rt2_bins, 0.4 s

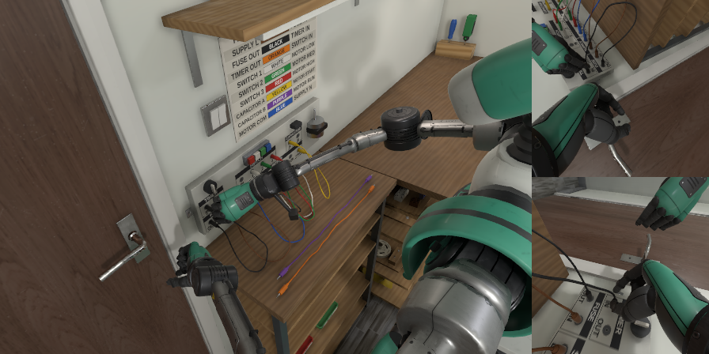R 616 218 177, 83 8 -55, -8 100 2, 6, tips 16 30 124, 21 59 126, 6 45 63, -10 43 56, -22 41 51. L 538 417 181, 73 47 -50, -37 88 29, 8, tips 15 -30 125, 16 -63 126, 6 -43 74, -10 -40 66, -22 -39 60. Base. Camera 26 596 831, 56 -54 -63, -74 -66 -9

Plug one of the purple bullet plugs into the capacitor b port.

0 92 90 147 135 118 80 234 127 130 128 125 128 127 128 127 133 128 128 132 128 127 132 113 96 120 114 104 155 236 128 128 128 128 128 128 128 128 128 128 128 128 128 128 128 128 128 128
